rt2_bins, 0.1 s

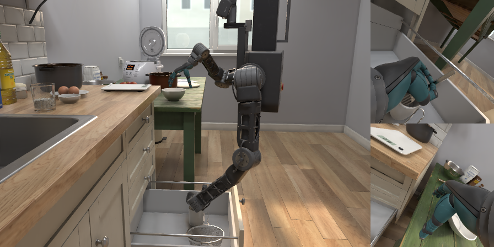R 458 -118 714, 3 6 -100, 99 16 4, 96, tips 15 -12 123, 21 106 124, 4 106 125, -13 107 122. L 286 54 131, -32 -83 -46, -94 34 5, 0, tips 19 -36 107, 19 -53 107, 7 -44 68, -10 -41 61. Base. Camera -125 1628 967, 29 -92 -25, -95 -30 0

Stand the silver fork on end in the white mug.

0 128 128 128 128 128 128 0 128 128 128 128 128 128 128 128 128 128 128 128 128 129 128 128 128 128 255 128 131 129 128 126 128 128 128 128 128 128 128 128 128 128
